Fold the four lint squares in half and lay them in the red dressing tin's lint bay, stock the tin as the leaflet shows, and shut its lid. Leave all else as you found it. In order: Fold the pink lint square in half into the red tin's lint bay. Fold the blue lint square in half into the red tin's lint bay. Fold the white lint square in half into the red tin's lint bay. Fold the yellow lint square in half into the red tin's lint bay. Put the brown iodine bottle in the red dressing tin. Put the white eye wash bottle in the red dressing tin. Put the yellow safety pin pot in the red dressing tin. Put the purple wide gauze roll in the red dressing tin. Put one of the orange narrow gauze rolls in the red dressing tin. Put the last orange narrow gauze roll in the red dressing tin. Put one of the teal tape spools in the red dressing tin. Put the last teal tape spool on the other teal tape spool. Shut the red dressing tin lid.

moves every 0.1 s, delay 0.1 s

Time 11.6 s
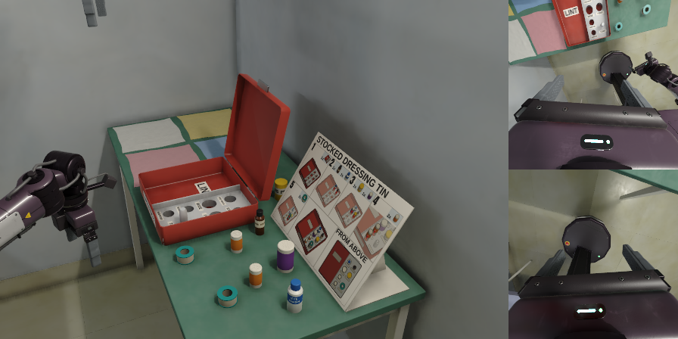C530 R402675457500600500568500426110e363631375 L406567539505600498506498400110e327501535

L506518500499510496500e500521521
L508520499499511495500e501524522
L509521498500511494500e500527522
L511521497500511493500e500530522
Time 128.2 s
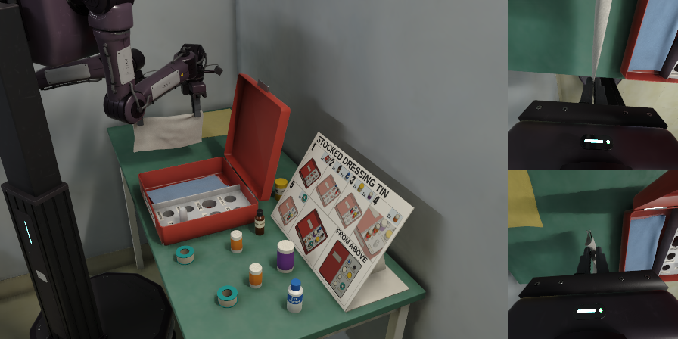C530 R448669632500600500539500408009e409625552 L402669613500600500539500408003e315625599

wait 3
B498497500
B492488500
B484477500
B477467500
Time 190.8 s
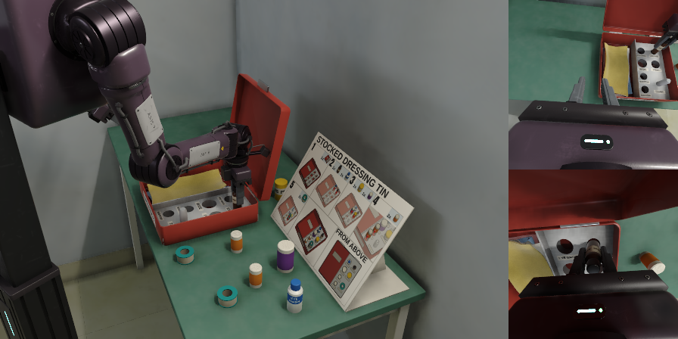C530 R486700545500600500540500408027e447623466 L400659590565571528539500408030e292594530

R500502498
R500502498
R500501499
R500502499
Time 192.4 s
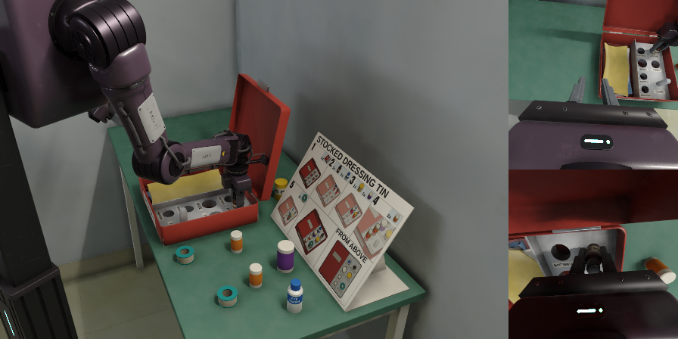C530 R486707545500600500540500408027e448622468 L400659590565571528539500408030e292594530

hold
R500501499500500500510
hold
hold
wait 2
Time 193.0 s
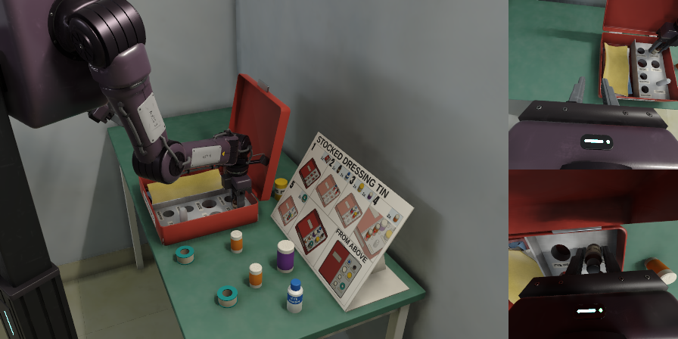C530 R486708545500600500540500408037e448622468 L400659590565571528539500408030e292595530

R500499498
hold
hold
hold
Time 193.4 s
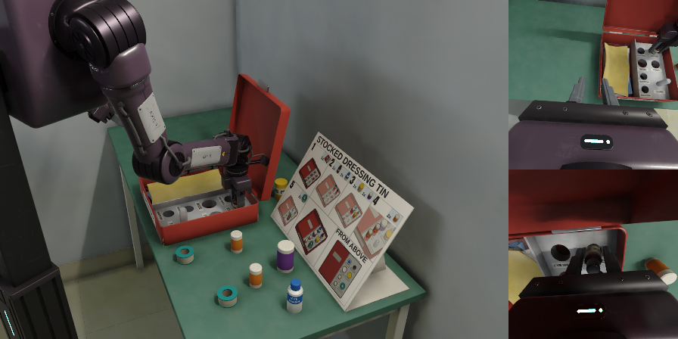C530 R486708545500600500540500408037e448622468 L400659590565571528539500408030e292594530

R500492499
R500483499
R500473499
R500467499500500500517
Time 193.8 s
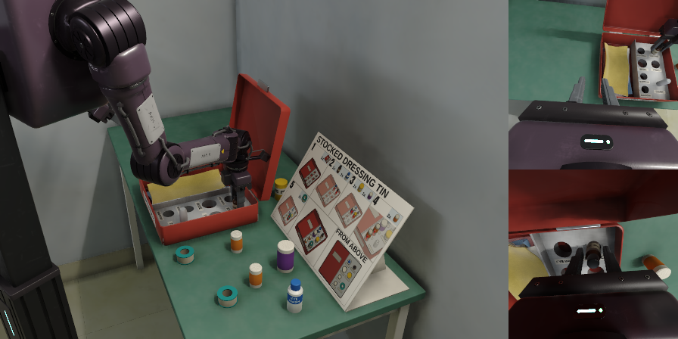C530 R486701545500600500540500408037e447623466 L400659590565571528539500408030e292594530

R500465498
R502467496
R506477486499502500500
R510487474499505500500
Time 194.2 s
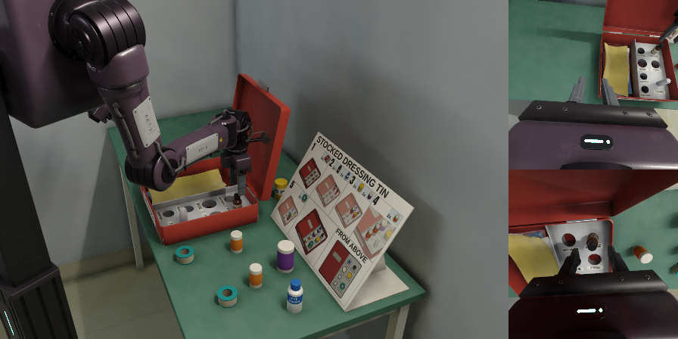C530 R487687543500600500539500408054e445624462 L400659590565571528539500408030e292594530

R512495467500505500500
R513498466500505500500 L500499498
R513499466500505500500
R513499467500505500500
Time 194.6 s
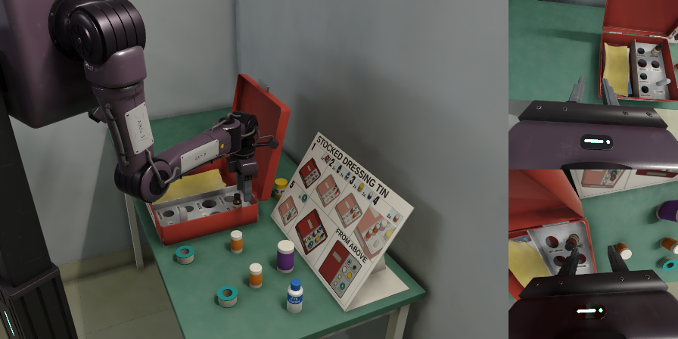C530 R493686528500600500531500405054e441625454 L400659590565571528539500408030e292594530

R513500467500505500500
R513499467500505500500
R513499467500505500500
R513499467500506500500
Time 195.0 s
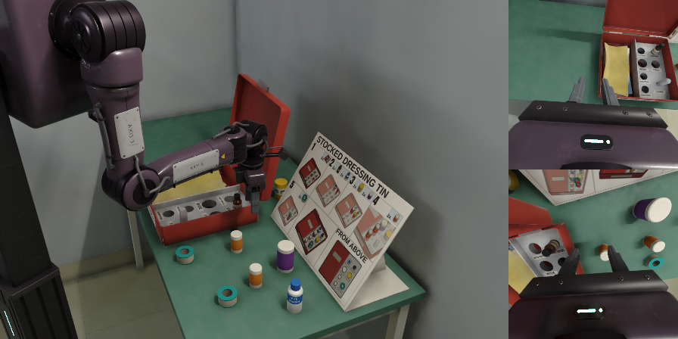C530 R499686514500600500524500403054e436625448 L400659590565571528539500408030e292595530

R513499467500506500500
R513499467500505500500
R513500467499505500500
R513499467499505499500
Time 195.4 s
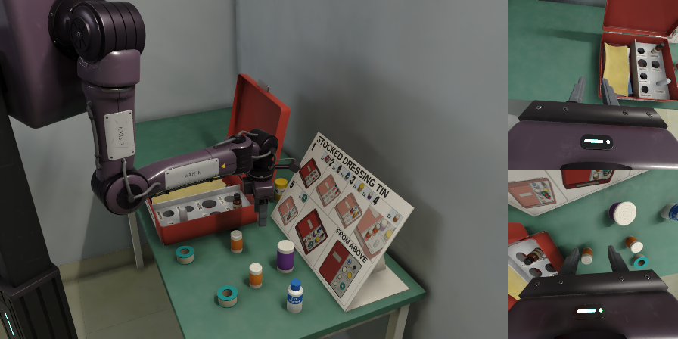C530 R505685499500600500515500401054e432625446 L400659590565571528539500408030e292595530

R513499466500505499500
R513499467500505500500
R513499467500505500500
R513499467500505500500
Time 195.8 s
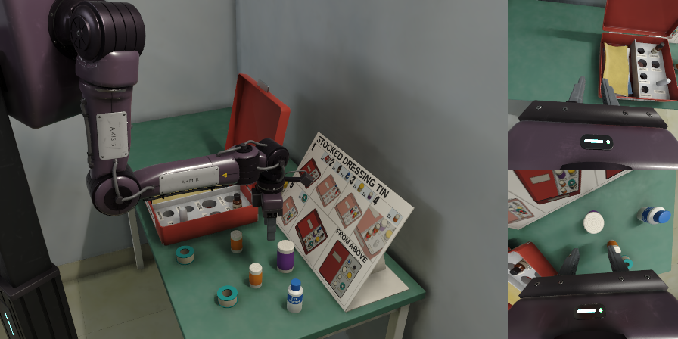C530 R510685485500600500507500400054e429625446 L400659590565571528539500408030e292595530

R513500467500506500500
R513500467500506500500
R514500467499505500500
R514501467499505500500
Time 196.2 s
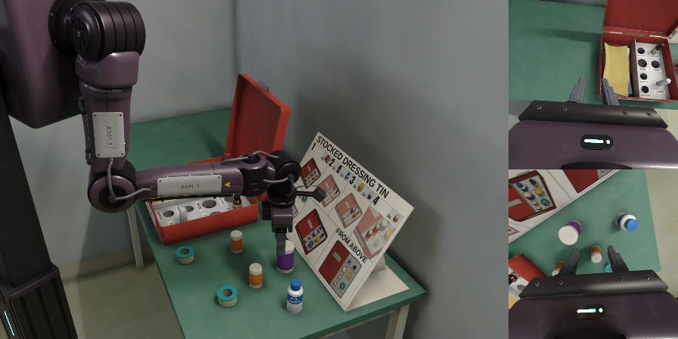C530 R516685470500600500499500400054e429625448 L400659590565571528539500408030e292595530

R514502467500506500500
R513502469500506499500
R511503472500505499500
R509504477500504500500
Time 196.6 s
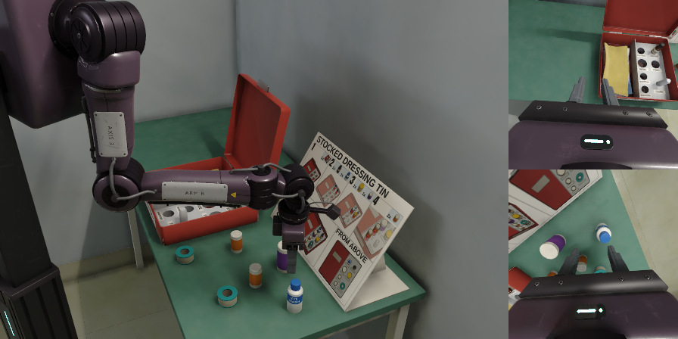C530 R522687457500600500490500400054e432625449 L400659590565571528539500408030e292595530

R506508487
R502510494
R500506497
hold
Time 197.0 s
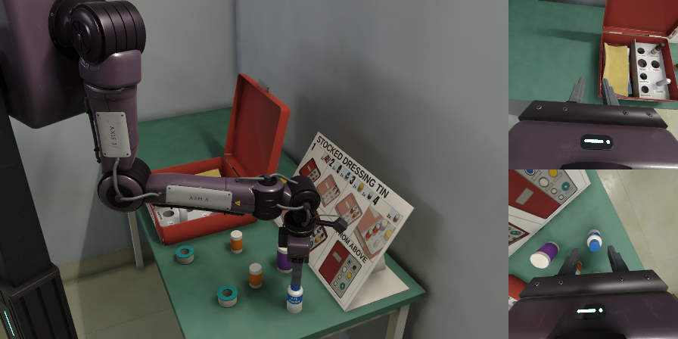C530 R524690453500600500489500401054e434625449 L400659590565571528539500408030e292595530

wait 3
R500500500
hold
hold
R499504499
R499510499
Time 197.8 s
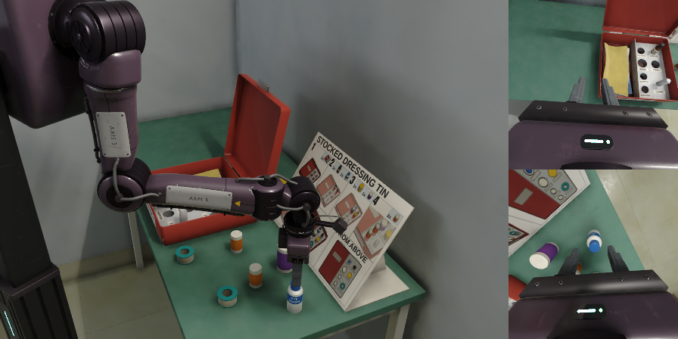C530 R524690453500600500489500401054e434625449 L400659590565571528539500408030e292595530

R499517498
R499521498e504501493
R499522499
R500521499
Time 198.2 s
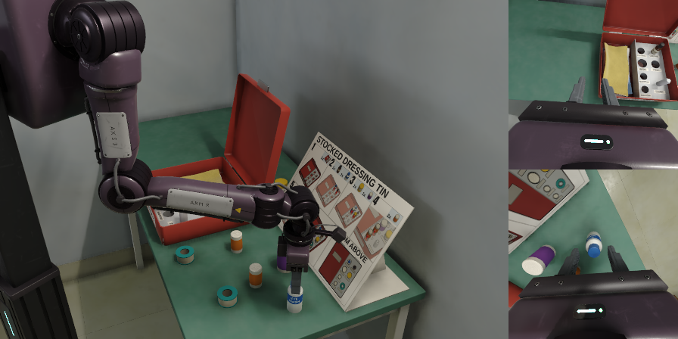C530 R523698453500600500489500401054e436625447 L400659590565571528539500408030e292595530

R500519499
R499516500
R499512500
R500508499
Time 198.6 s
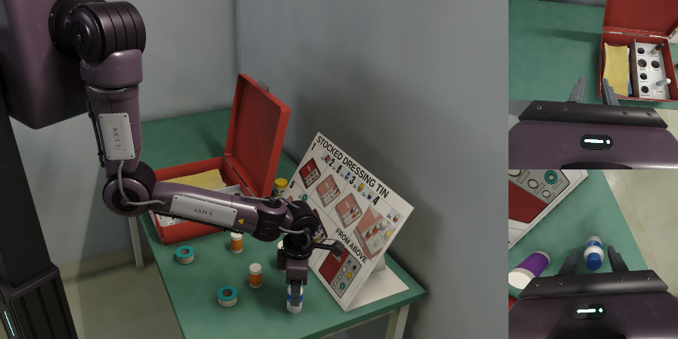C530 R523707453500600500489500401054e438625446 L400659590565571528539500408030e292595530

R500504499
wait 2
R499500499500500500460
R499500499500500500460
R499499499500500500460
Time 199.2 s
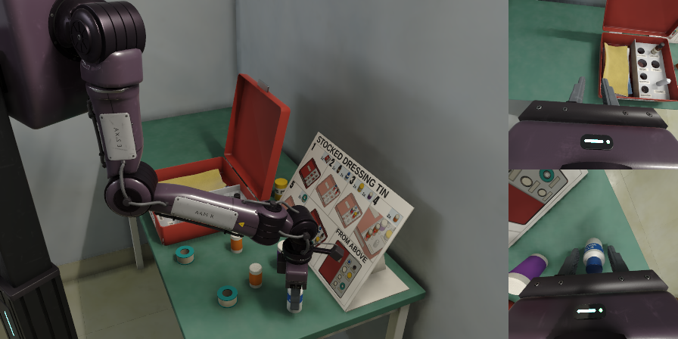C530 R523708453500600500489500401054e438625445 L400659590565571528539500408030e292595530

hold
hold
R500500500500500500460
hold
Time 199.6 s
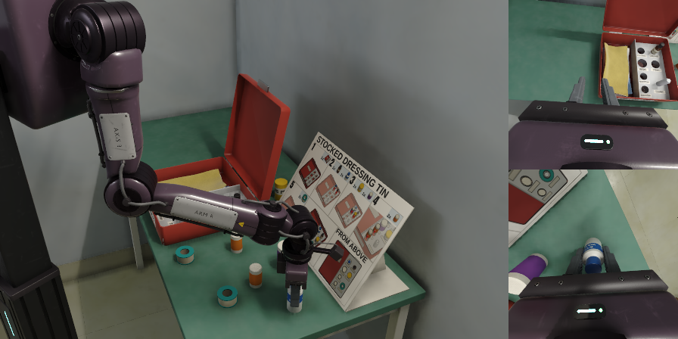C530 R523708453500600500489500401035e438625445 L400659590565571528539500408030e292595530

hold
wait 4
R500493499
R500484499
R499475499
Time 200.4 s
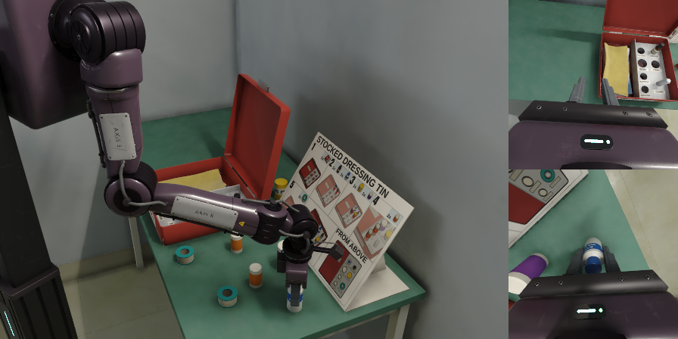C530 R524706453500600500489500401035e437625446 L400659590565571528539500408030e292595530

R499468499
R499465499
R499466500
R498468504
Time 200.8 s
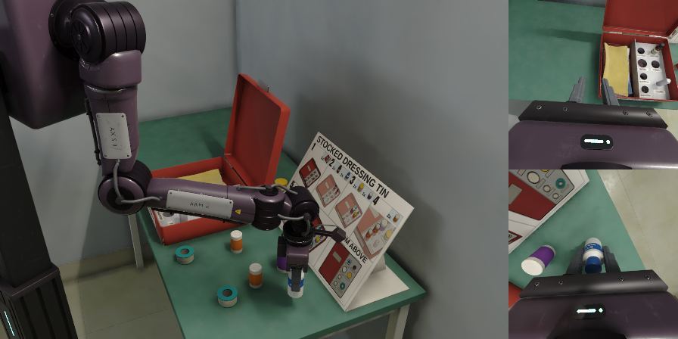C530 R523692453500600500489500401035e434625448 L400659590565571528539500408030e292595530

R497472509500499500500
R493483518500497500500
R488495526500495500500
R486499529500494500500
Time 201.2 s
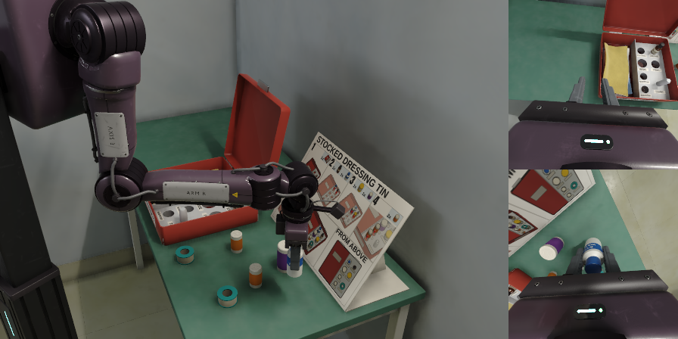C530 R521682460500600500492500400035e431625449 L400659590565571528539500408030e292595530

R487499530500495500500
R487500530501495500500
R488500530501495500500
R487500530500495501500
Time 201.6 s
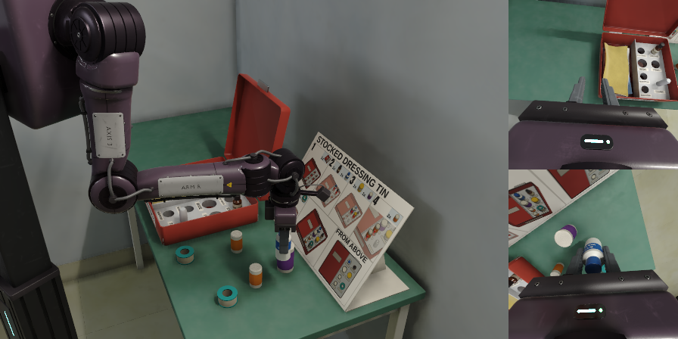C530 R515682473501600500500500400035e429625447 L400659590565571528539500408030e292595530

R487500530500495501500
R487500530501496500500
R487499530501496500500
R487499530500496500500
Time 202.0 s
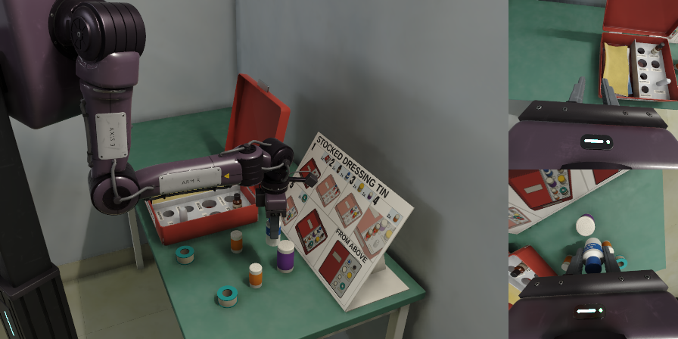C530 R510683487500600500507500400035e429625446 L400659590565571528539500408030e292595530

R487500530500496500500
R487500530501496500500
R488499530501496500500
R487499530500496500500
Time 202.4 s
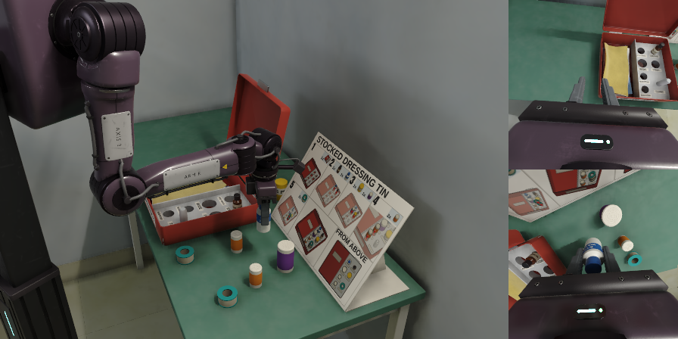C530 R504683501500600500513500401035e433625446 L400659590565571528539500408030e292595530

R487500530500496500500
R488499530501496500500
R487499530501495500500
R487499530500495500500
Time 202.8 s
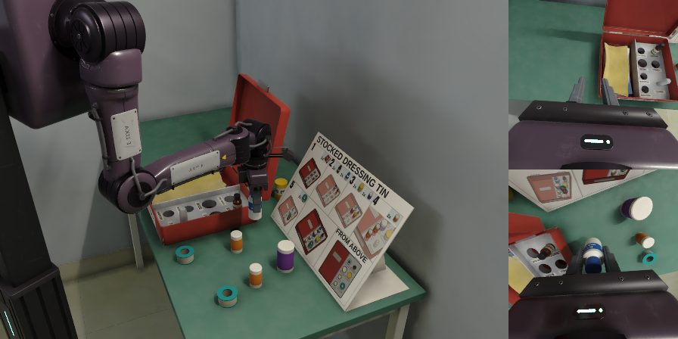C530 R498682515500600500520500402035e437625449 L400659590565571528539500408030e292595530

R487500530500496500500
R487500530501496500500
R487499530501496500500
R487499530500496500500
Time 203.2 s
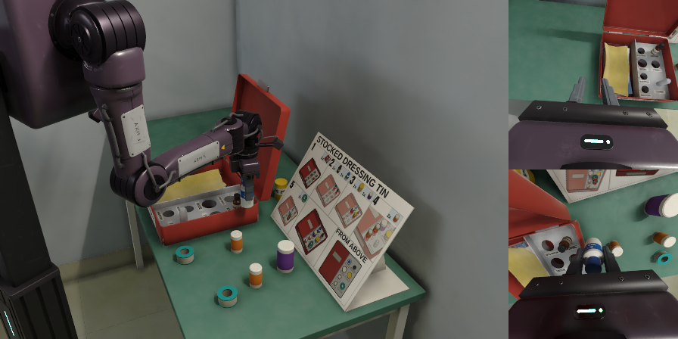C530 R493683529501600500526500404035e442625455 L400659590565571528539500408030e292595530

R487499530500496501500
R488499529501496501500
R488499529501496500500
R488499529500496500500
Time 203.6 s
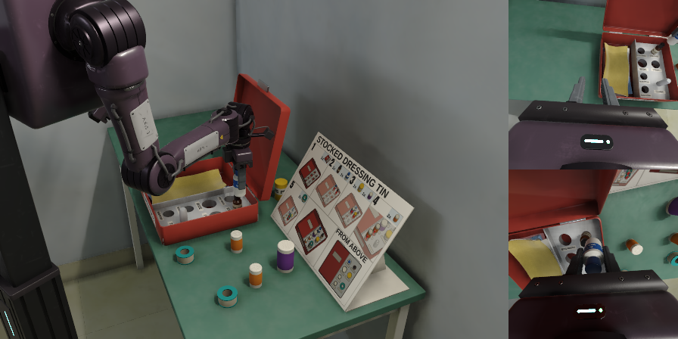C530 R487683543500600500532500405035e445624464 L400659591565571528539500408030e292595530

R487499530500496500500
R487501530501496500500
R489505527501496500500
R492516516
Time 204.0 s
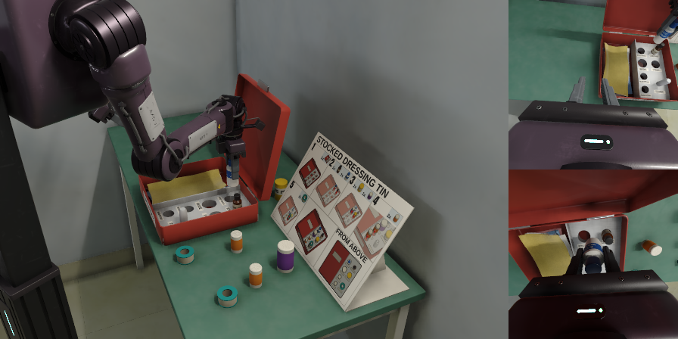C530 R481683557500600499538499408035e448621474 L400659590565571528539500408030e292595530

R497526505
R499528500
R500523499
R500517498
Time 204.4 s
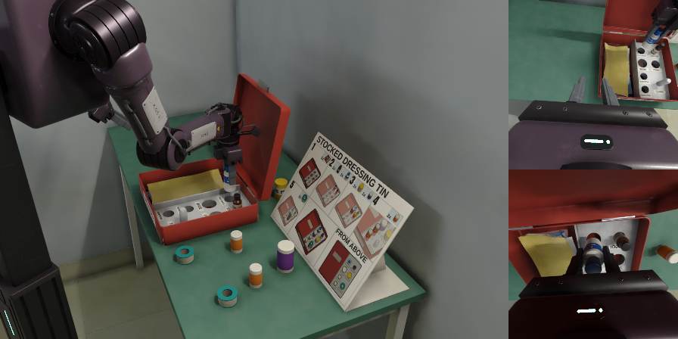C530 R480694561500600499539499408035e449619478 L400659590565571528539500408030e292595530

R500512498
R500506498
hold
hold
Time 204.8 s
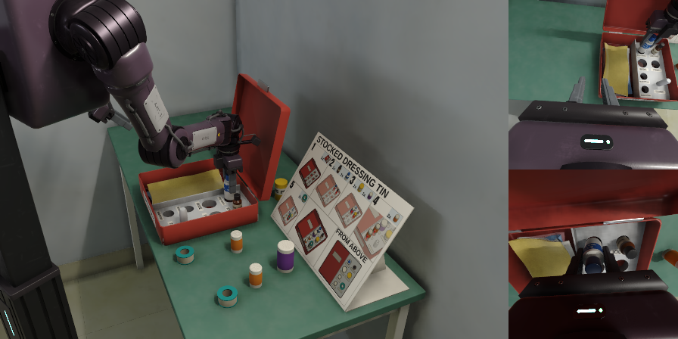C530 R480699560500600500539500408035e449619478 L400659590565571528539500408030e292595530

hold
hold
hold
R501499498
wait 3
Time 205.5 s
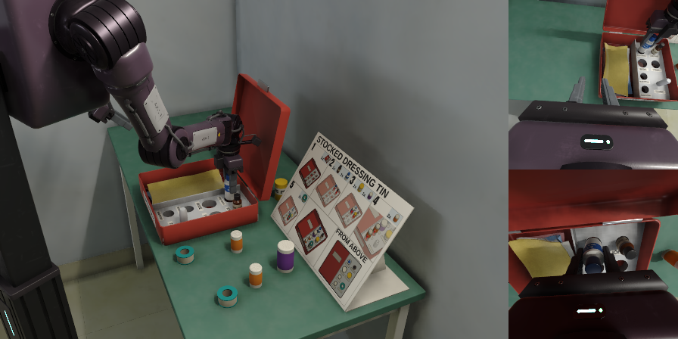C530 R480699560500600500539500408035e449619478 L400659590565571528539500408030e292595530

R500500498
R500502498
R500503498
hold
R499501499
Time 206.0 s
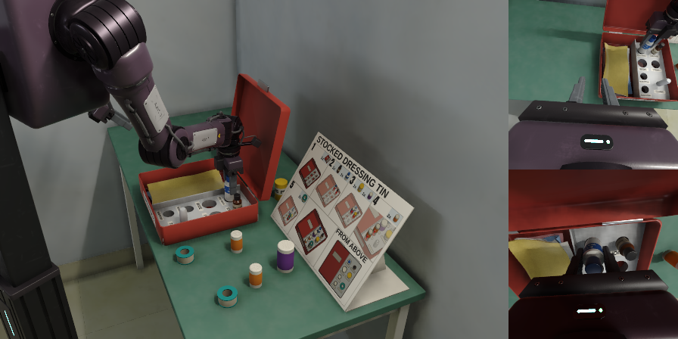C530 R480700560500600500539500408035e449619478 L400659590565571528539500408030e292595530

R499502499
R500502498
hold
R500501498
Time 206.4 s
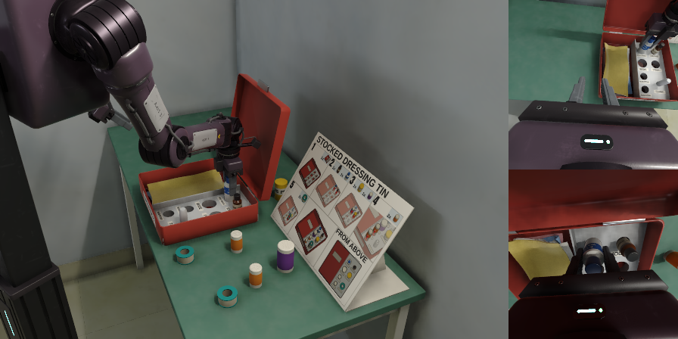C530 R480701560500600500539500408035e450619479 L400659590565571528539500408030e292595530

R500502499
hold
hold
hold
R500502498
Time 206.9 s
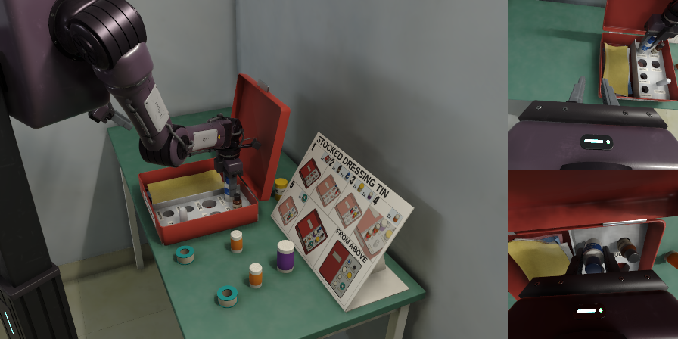C530 R480702560500600500539500408035e450618479 L400659590565571528539500408030e292595530

R500505498
R500506499
R500506499
R500506499
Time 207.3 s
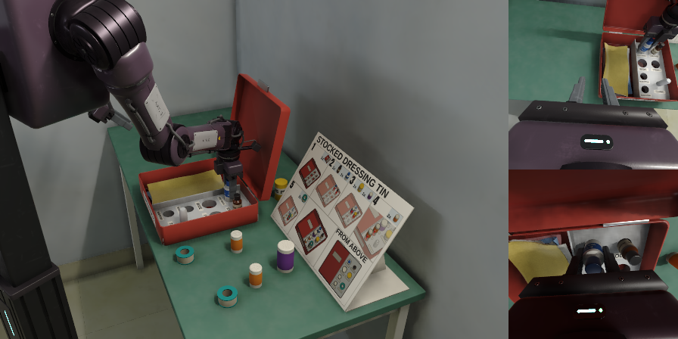C530 R480705560500600500539500408035e450618480 L400659590565571528539500408030e292595530

R500506499
R500504498
R500502498
hold
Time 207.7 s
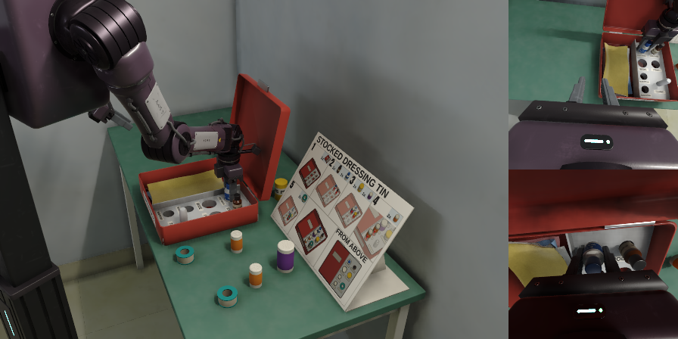C530 R480707560500600500539500408035e450617481 L400659590565571528539500408030e292595530

hold
hold
R500501498500500500510
R500501498500500500506
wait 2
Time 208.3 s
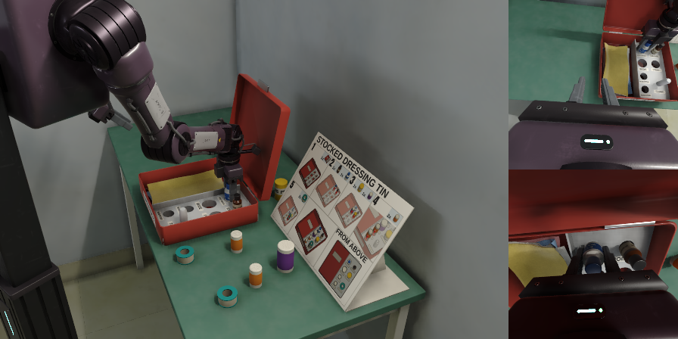C530 R480707560500600500539500408035e450617481 L400659590565571528539500408030e292595530

hold
hold
R500498499
hold
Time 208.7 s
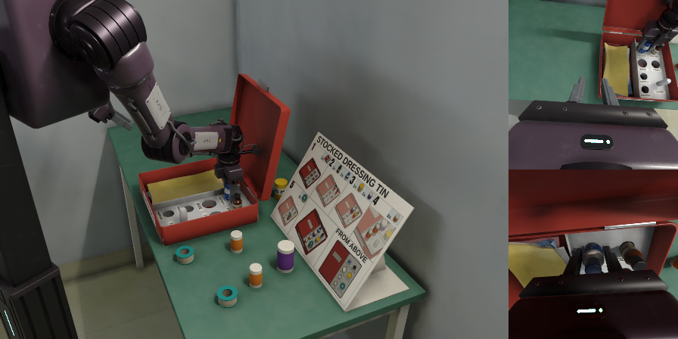C530 R480707560500600500539500408041e450617481 L400659590565571528539500408030e292595530

hold
hold
R500491499
R500482499
R500473498
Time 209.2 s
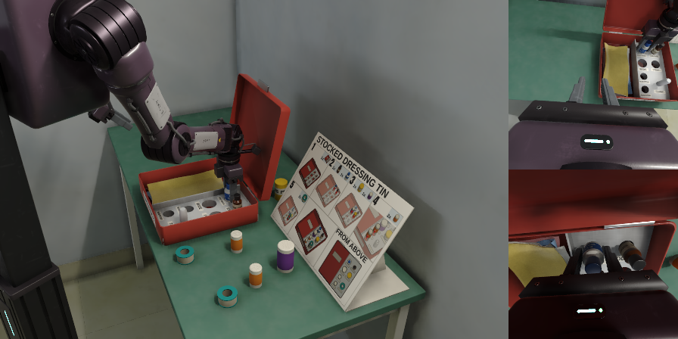C530 R480704560500600500539500408041e450618479 L400659591565571528539500408030e292595530

R500465498
R500463497
R501465493500501500500
R502476482500505500500
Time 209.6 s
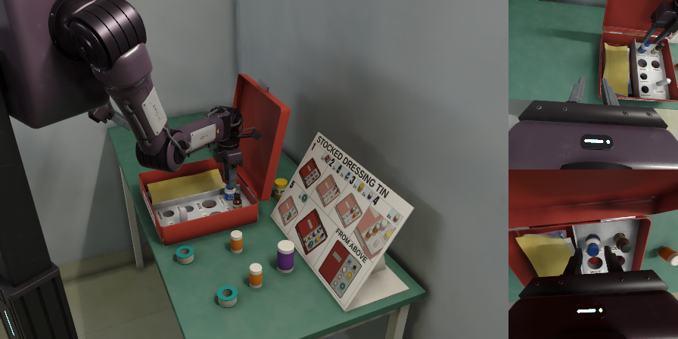C530 R480690559500600500539500408041e448621474 L400659590565571528539500408030e292595530

R502488471500509500519
R503495465499511500500
R503496464499511500500
R503497464500511500500
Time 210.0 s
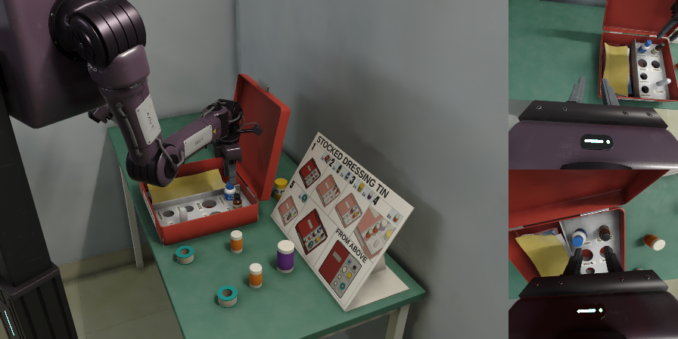C530 R481684547501600500526500404051e444624462 L400659590565571528539500408030e292595530

R503497464500510500500
R504496464500510500500
R503496465500511500500
R503497465500511500500
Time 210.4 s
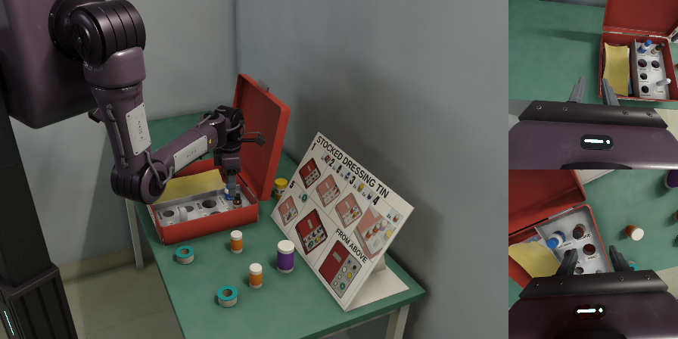C530 R483683531500600500510500401060e438625450 L400659590565571528539500408030e292595530

R503497464500511500500
R503497464499510500500
R503496465499510500500
R503496465500511500500
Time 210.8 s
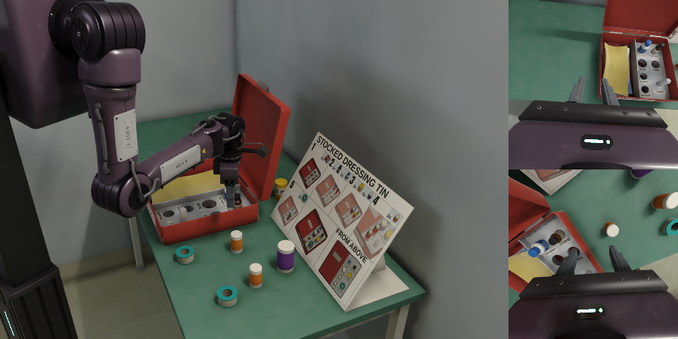C530 R484681516500600500494500400060e432625440 L400659590565571528539500408030e292595530

R503497465500511500500
R503497465500510500500
R503496465500510500500e478493490
R503496464500511500500
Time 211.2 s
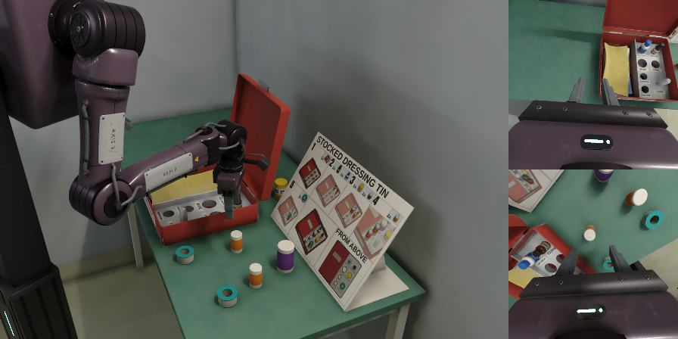C530 R485680501500600500477500403060e422622433 L400659590565571528539500408030e292595530

R503497465500511500500
R503497469500509500500
R502497474499507500500
R502498480499506500500
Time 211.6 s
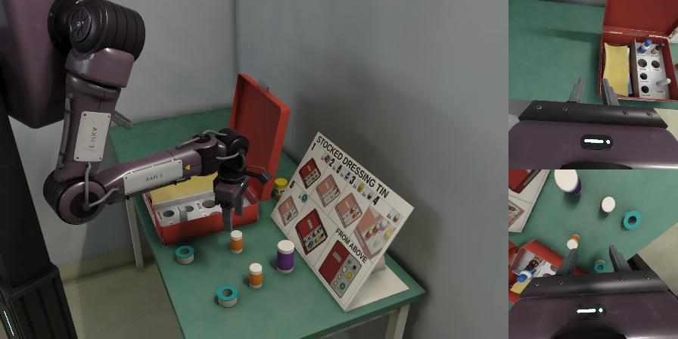C530 R486678486500600500463500407060e414619431 L400659590565571528539500408030e292595530

R502499486500504500500
R501500492500502500500
hold
hold
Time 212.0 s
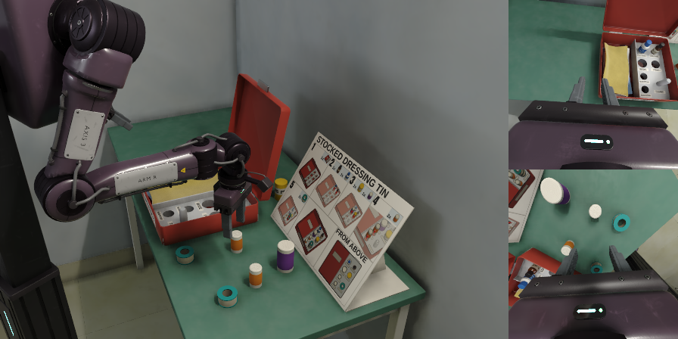C530 R487678481500600500458500409060e411618432 L400659590565571528539500408030e292595530

hold
hold
B501500500
B508499502
B520498505
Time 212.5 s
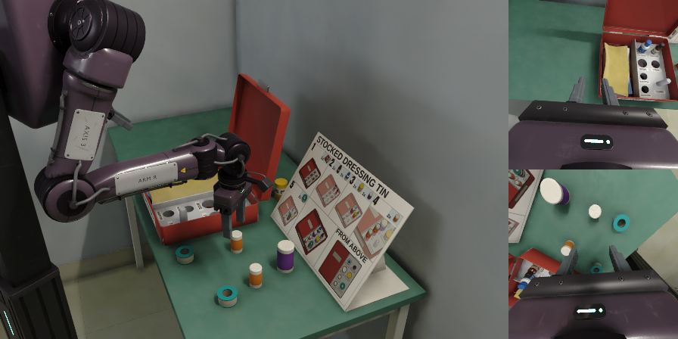C530 R487678482500600500458500409060e413618433 L400659591565570528539500408030e293595531

B532497509
B541497511
B545497512
B544497512
